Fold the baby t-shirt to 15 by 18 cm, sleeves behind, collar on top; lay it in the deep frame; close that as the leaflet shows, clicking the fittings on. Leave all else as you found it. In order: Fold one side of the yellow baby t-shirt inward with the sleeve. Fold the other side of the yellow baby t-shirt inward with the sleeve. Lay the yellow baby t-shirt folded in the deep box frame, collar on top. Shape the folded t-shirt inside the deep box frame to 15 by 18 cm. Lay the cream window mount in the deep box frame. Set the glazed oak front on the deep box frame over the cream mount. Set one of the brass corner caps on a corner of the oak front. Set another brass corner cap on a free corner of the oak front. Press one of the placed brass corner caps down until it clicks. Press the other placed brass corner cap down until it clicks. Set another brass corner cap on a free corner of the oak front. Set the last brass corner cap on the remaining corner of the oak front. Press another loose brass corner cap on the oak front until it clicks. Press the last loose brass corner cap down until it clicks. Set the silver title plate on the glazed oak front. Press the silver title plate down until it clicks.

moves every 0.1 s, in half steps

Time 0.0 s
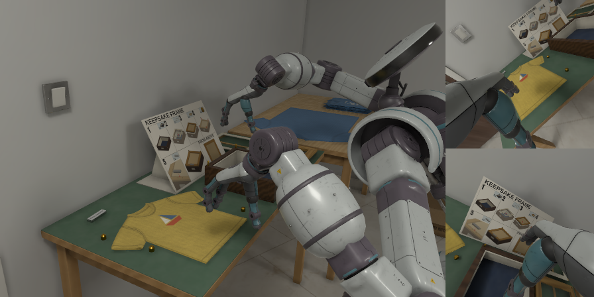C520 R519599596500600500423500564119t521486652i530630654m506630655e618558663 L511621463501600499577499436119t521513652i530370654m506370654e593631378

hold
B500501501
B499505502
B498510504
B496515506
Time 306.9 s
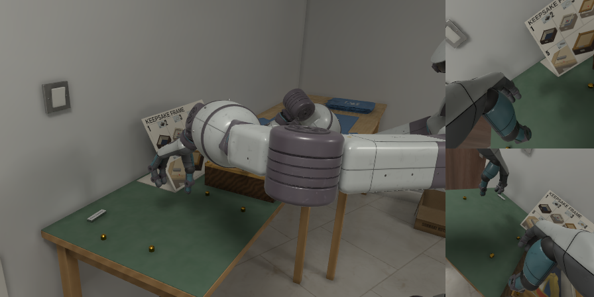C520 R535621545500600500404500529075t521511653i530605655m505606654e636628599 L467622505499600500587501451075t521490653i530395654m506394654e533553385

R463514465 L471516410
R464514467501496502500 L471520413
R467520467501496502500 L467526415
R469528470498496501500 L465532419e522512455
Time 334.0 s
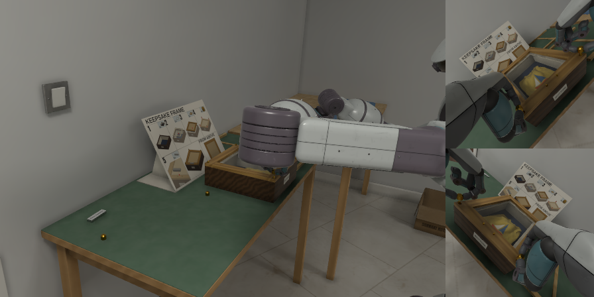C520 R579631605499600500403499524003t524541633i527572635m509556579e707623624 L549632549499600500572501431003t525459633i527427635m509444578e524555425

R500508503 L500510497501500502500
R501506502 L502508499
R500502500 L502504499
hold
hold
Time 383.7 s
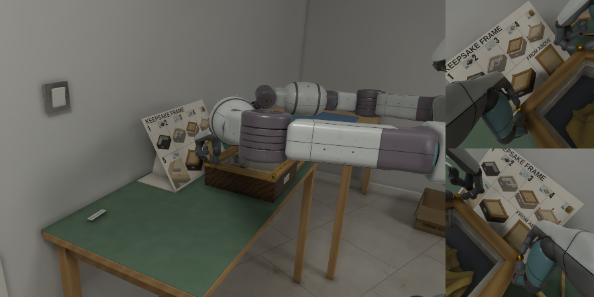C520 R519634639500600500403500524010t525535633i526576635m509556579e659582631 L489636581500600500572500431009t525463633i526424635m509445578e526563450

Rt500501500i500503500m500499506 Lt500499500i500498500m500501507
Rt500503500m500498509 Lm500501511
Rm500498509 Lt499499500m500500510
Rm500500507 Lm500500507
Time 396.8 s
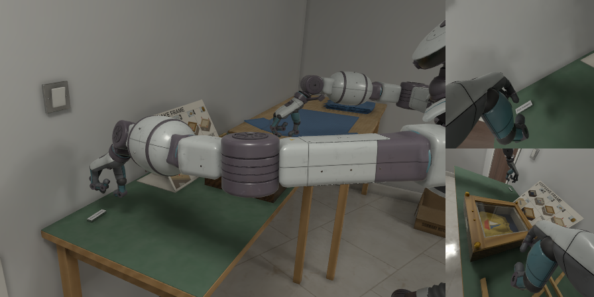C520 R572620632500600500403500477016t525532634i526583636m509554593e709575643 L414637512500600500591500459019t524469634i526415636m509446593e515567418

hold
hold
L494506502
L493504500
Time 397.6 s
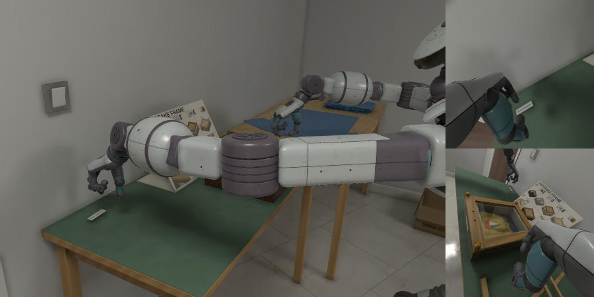C520 R572621632500600500403500477016t525532634i526583636m509554593e709575643 L412638512500600500591500459019t524469634i526415636m509446593e515568420

L490508500
L491508501
L490508500
L491508501
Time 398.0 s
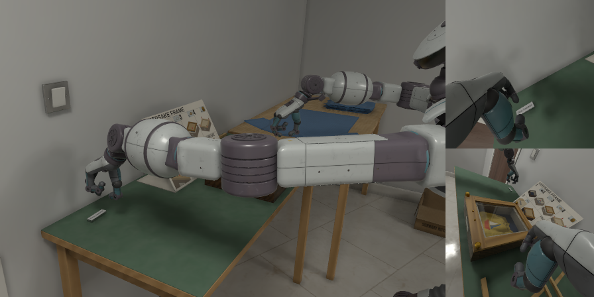C520 R572620632500600500403500477016t525532634i526583636m509554593e709575643 L410640512500600500591500460019t524469634i526415636m509446593e515569422

L491508501
L491508501
L491510501
L491510501
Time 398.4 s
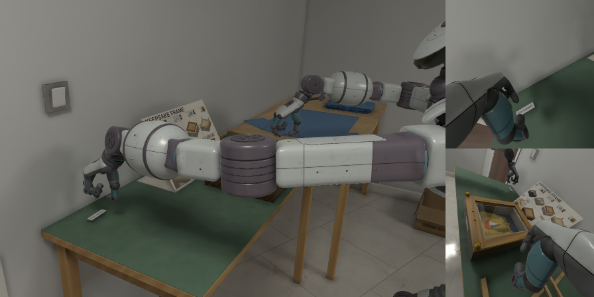C520 R572620632500600500403500477016t525532634i526583636m509554593e709575643 L408642513500600500591500459019t524469634i526415636m509446593e515570424

L490508500
L492508499
L493510500
L493512500
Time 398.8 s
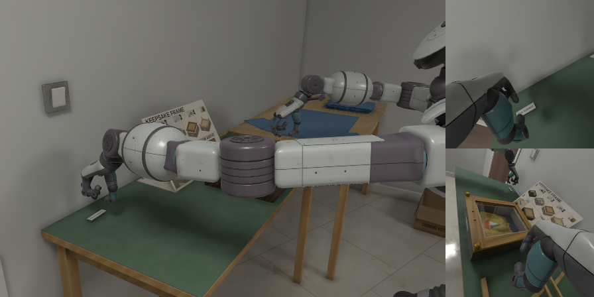C520 R572620632500600500403500477016t525532634i526583636m509554593e709575643 L406643513500600500591500459019t524469634i526415636m509446593e515572426

L494510502
L494510502
L491510501
L493510500
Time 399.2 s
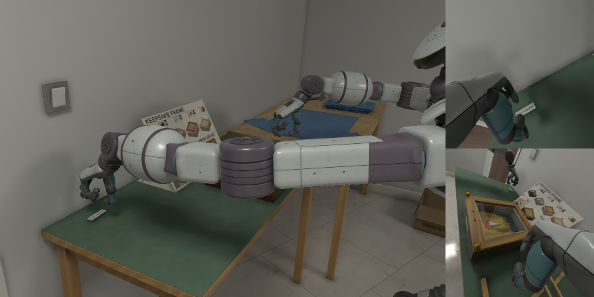C520 R572620632500600500403500477016t525532634i526583636m509554593e709575643 L405646513500600499591500459019t524469634i526415636m509446593e515573429

L493510500
L493510500
L493510500
L496510501
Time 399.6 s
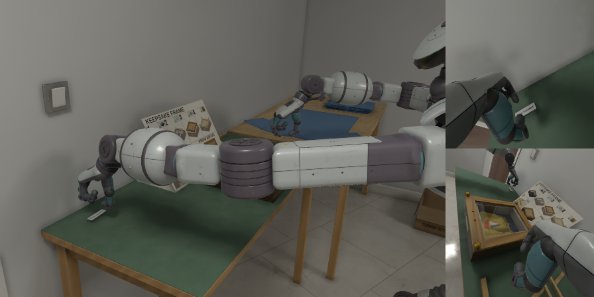C520 R572620632500600500403500477016t525532634i526583636m509554593e709575643 L404647513500600500591500460019t524469634i526415636m509446593e515574431

L496512501
L496512501
L496512501
L496512501
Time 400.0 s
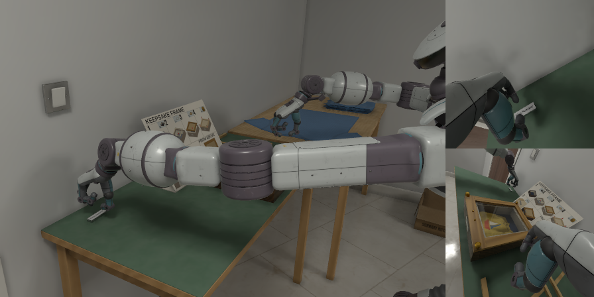C520 R572621632500600500403500477016t525532634i526583636m509554593e709575643 L403650513500600500591500459019t524469634i526415636m509446593e515576432

L496512501
L496510501
L496510501
L496512501
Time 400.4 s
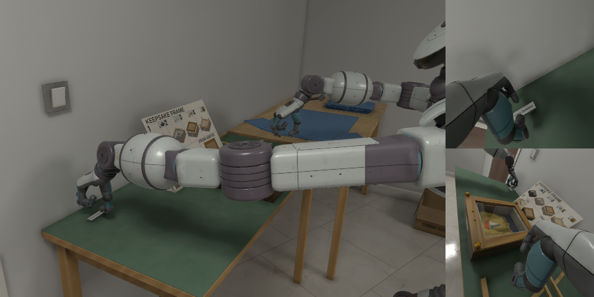C520 R572621632500600500403500477016t525532634i526583636m509554593e709575643 L402652513500600500591500459019t524469634i526415636m509446593e515577434

L496514501
L497512502
L498512501
L497510500
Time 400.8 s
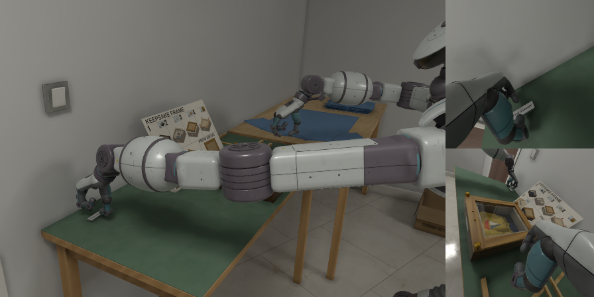C520 R572621632500600500403500477016t525532634i526583636m509554593e709575643 L401655514500600500591500459019t524469634i526415636m509446593e515579436

hold
hold
L500500500
Le500492500
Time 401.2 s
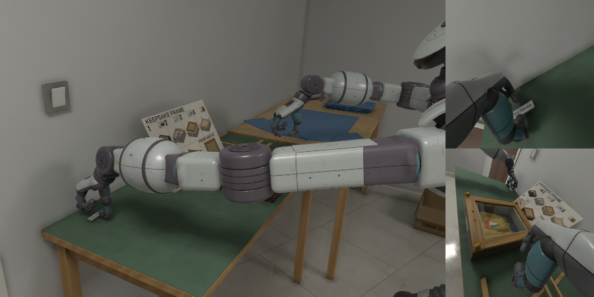C520 R572621632500600500403500477016t525532634i526583636m509554593e709575643 L401656513500600500591500459019t524469634i526415636m509446593e515579436

hold
hold
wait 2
L500504500
L500510503
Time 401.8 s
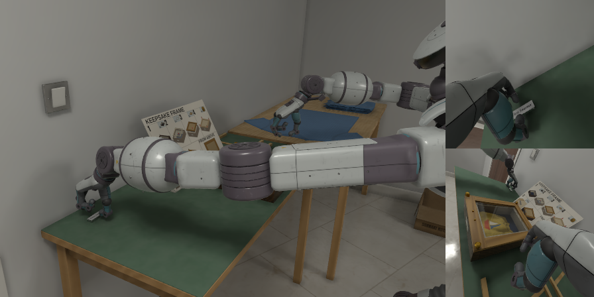C520 R572621632500600500403500477016t525532634i526583636m509554593e709575643 L401656513500600500591500459019t524469634i526415636m509446593e515579436

L500512503500498500500
L501510504
hold
L501502502
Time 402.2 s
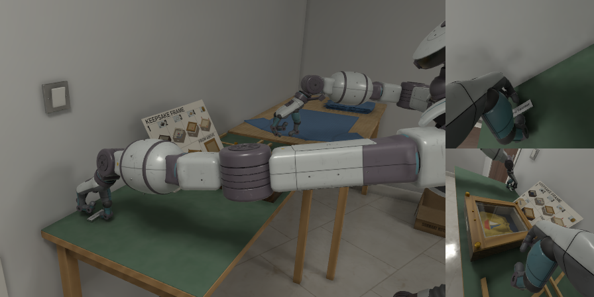C520 R572621632500600500403500477016t525532634i526583636m509554593e709575643 L401658514500600500592500460019t524469634i526415636m509446593e515580437

hold
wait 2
L500502500
L500504500
L500506500
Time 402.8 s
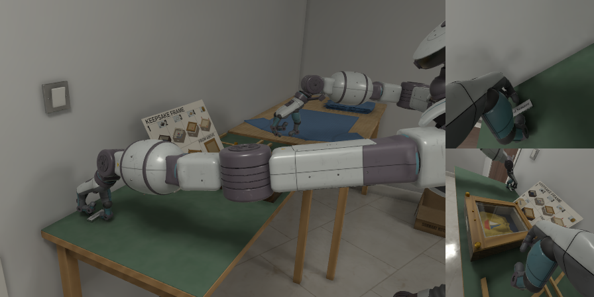C520 R572621632500600500403500477016t525532634i526583636m509554593e709575643 L401658514500600500592500460019t524469634i526415636m509446593e515580437

hold
L500504500
L500504500
L500506500
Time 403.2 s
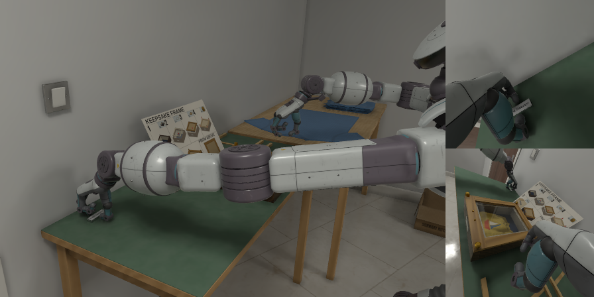C520 R572621632500600500403500477016t525532634i526583636m509554593e709575643 L401659514500600500592500460019t524469634i526415636m509446593e515580438

L500506500
L500506500
L500508500
L500500500
hold
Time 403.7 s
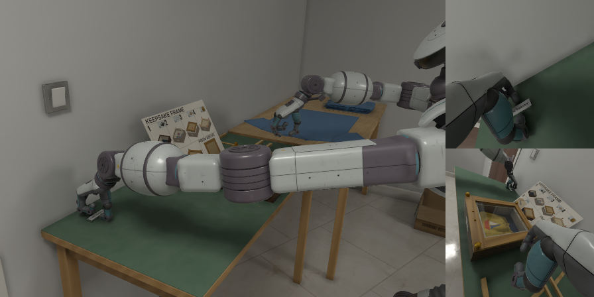C520 R572621632500600500403500477016t525532634i526583636m509554593e709575643 L401659514500600500592500460019t524469634i525415635m509446593e515581438

hold
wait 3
Lt500496500i500504500
Lt500495500i500505500
Li500505500
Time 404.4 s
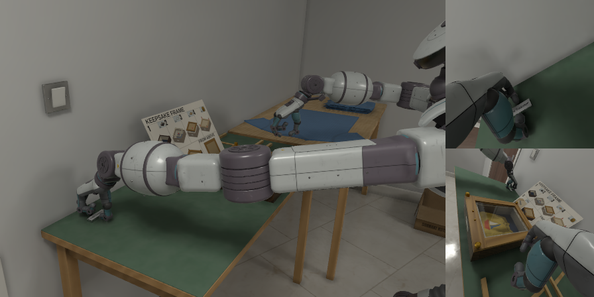C520 R572621632500600500403500477016t525532634i526583636m509554593e709575643 L401659514500600500592500460016t524467634i525416635m509446593e515581438

Li501505500
Li501505500
Lt500499500i501505500
Lt500498500i500505500
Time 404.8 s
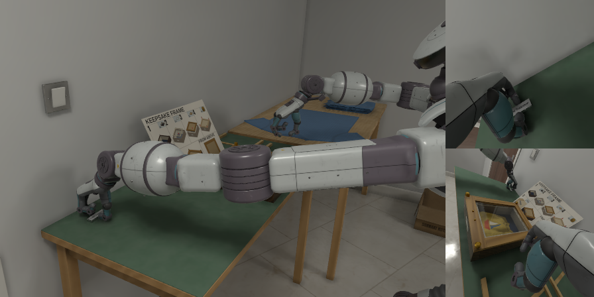C520 R572621632500600500403500477016t525532634i526583636m509554593e709575643 L401659514500600500592500460009t524464634i527423635m509446593e515581438

Lt500497500i500505500
Lt500501500i500501500
L502502499t500499499i500501499m500500499
L500504500t501497498i501503498m500500496
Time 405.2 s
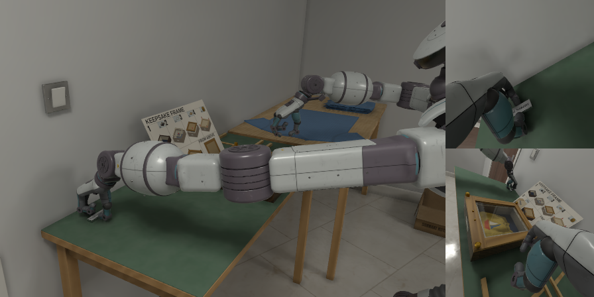C520 R572621632500600500403500477016t525532634i526583636m509554593e709575643 L401659514500600500592500460008t524464634i527425636m509446593e515581438

L499504498t501495498i501504498
L500504500t501495498i501505498m500500496
Lm500500496
L500504500m500500496
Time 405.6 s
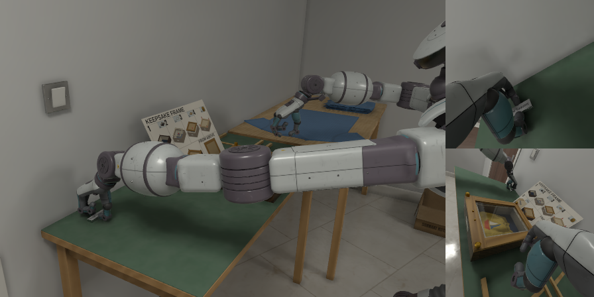C520 R572620632500600500403500477016t525532634i526583636m509554593e709575643 L401660514500600500592500460006t524462633i527426635m509445588e515581438

Lm500500496
Lm500500496
hold
Lm500500496
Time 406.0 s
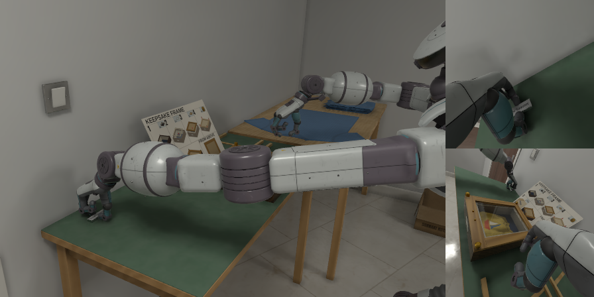C520 R572620632500600500403500477016t525532634i526583636m509554593e709575643 L401660514500600500592500460006t524462633i527426635m509445583e515581438

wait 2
Lm500499498
hold
L500506500
L500504500
hold
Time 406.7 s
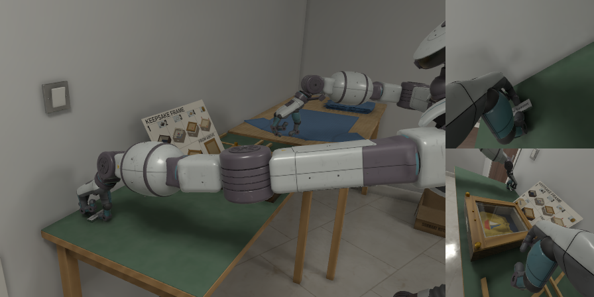C520 R572620632500600500403500477016t525532634i526583636m509554593e709575643 L401660514500600500592500460007t524462633i527427634m509444579e515581438

hold
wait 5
L500494500
L500488500
L500482500
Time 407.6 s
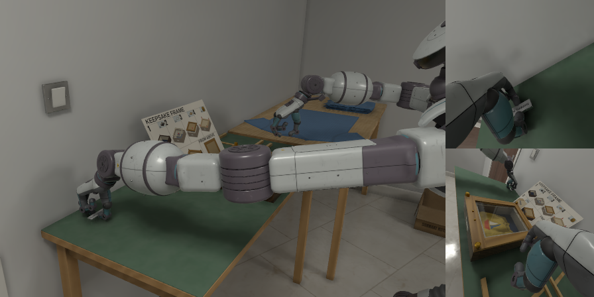C520 R572621632500600500403500477016t525532634i526583636m509554593e709575643 L401658514500600499592500460007t524462633i527426635m509444579e515580437

L500480500
L500478500
L500480500
L500488500
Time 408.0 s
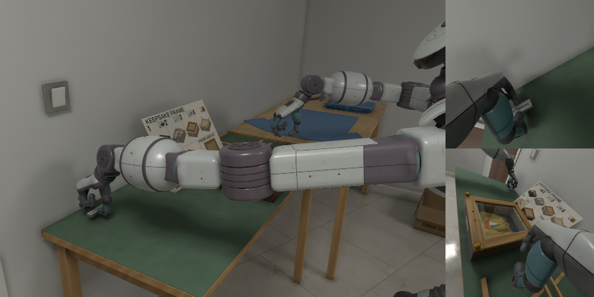C520 R572620632500600500403500477016t525532634i526583636m509554593e709575643 L401655514500600500592500460007t524462633i527426635m509444579e515579436

hold
hold
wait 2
Re498510501 L513466498
L527436496
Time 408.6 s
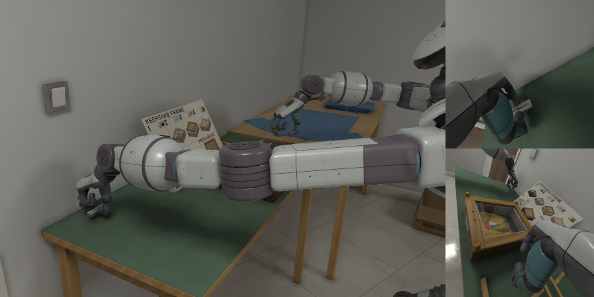C520 R572621632500600500403500477016t525532634i526583636m509554593e710575643 L402653514500600500592500460007t524462633i527426635m509444579e515578435

L540424494503502500500
L548432495
L558444496
L566450500e505464441
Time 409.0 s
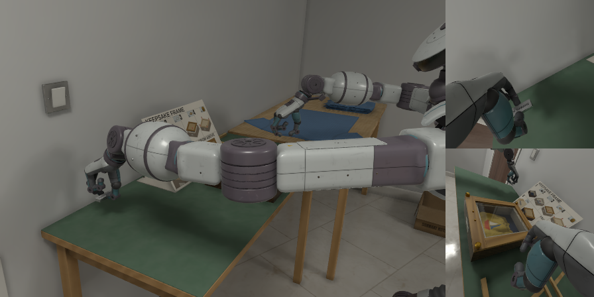C520 R572620632500600500403500477016t525532634i526583636m509554593e709576643 L411639513499600501592501460007t524462633i527426635m509444579e515571420

L573454503499502498500e509466440
L581456504e510468444
L586462503
L588464504
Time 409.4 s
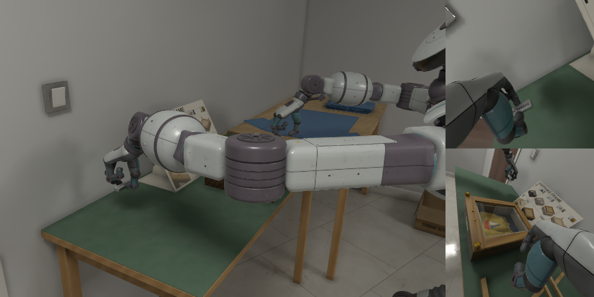C520 R572620632500600500403500477016t525532634i526583636m509554593e709576643 L427630514499600500591501459007t524462633i527426635m509444579e517564408

L588474507500502497500
L586478511
L582486513499502498500e507486475
L581488514499502498500e507486478
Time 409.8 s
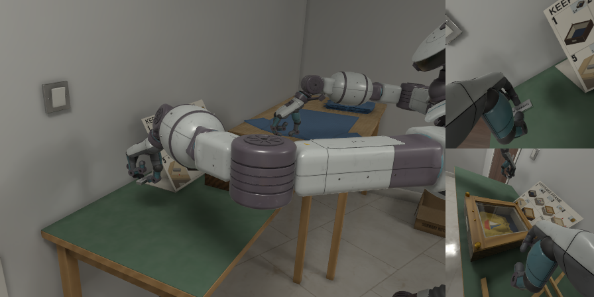C520 R572621632500600500403500477016t525532634i526583636m509554593e709576643 L444626515499600501591501458007t524462633i527426635m509444579e519562400

L582492516e506490481
L582494516e504496488
L581492518e503494493
L583494520499502498500e503496493
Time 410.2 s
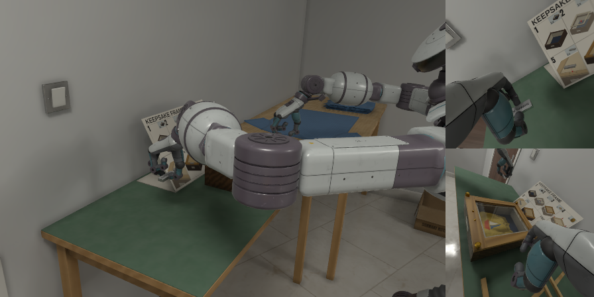C520 R572621632500600500403500477016t525532634i526583636m509554593e709576643 L460624519499600501591501458007t524462633i527426635m509444579e520561397

L582494523e500496500
L583496524e499494506
L584496526
L584492529
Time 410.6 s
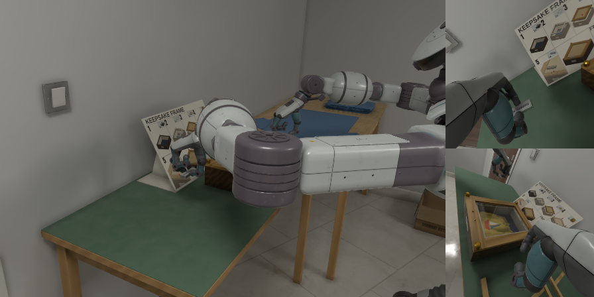C520 R572620632500600500403500477016t525532634i526583636m509554593e709575643 L475623523499600500590501457007t524462633i527426635m509444579e520560397

L584502526499502498500
L582496530e493494525
L581498531e491492526
L580498534e490494534
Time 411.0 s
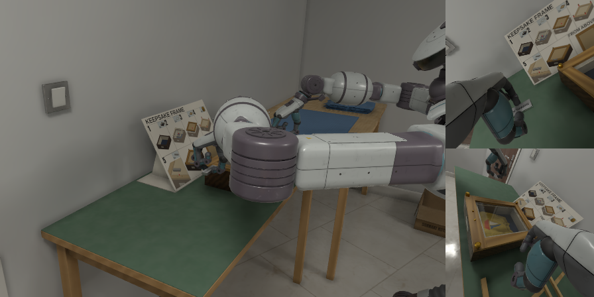C520 R572621632500600500403500477016t525532634i526583636m509554593e709576643 L494622529499600501590501457007t524462633i527426635m509444579e519559402

L579496535e490494541
L577494536e489494544
L577500536499502498500e489494544
L575504537e490496551
